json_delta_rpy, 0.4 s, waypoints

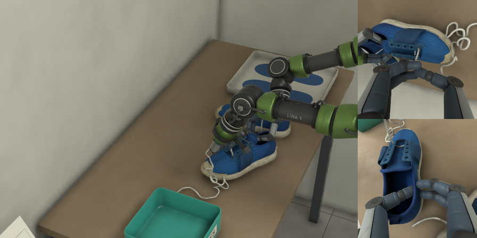R 487 19 56, 37 55 -75, 83 -56 0, 1, tips 0 -10 129, 12 7 130, -12 10 130. L 521 147 116, 18 -52 -84, 50 78 -38, 0, tips 0 2 128, 12 -1 129, -12 -4 131. Base. Camera 23 1438 1213, 37 -72 -59, -89 -45 -1

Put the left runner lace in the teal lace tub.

{"right": {"position": {"x": -4.0, "y": -1.8, "z": -8.2}, "rotation": {"roll": 0.1, "pitch": -0.9, "yaw": 0.4}, "grip": 0.00, "thumb": {"thumb_x": 0.0, "thumb_y": 16.8, "thumb_z": -11.3}, "index": {"index_x": 0.0, "index_y": -11.2, "index_z": -6.7}, "middle": {"middle_x": 0.0, "middle_y": -13.5, "middle_z": -8.1}}, "left": {"position": {"x": 18.9, "y": 46.3, "z": 130.6}, "rotation": {"roll": 4.0, "pitch": -4.9, "yaw": 0.3}, "thumb": {"thumb_x": 0.0, "thumb_y": -13.0, "thumb_z": -11.8}, "index": {"index_x": 0.0, "index_y": 9.4, "index_z": -7.7}, "middle": {"middle_x": 0.0, "middle_y": 14.3, "middle_z": -9.4}}}
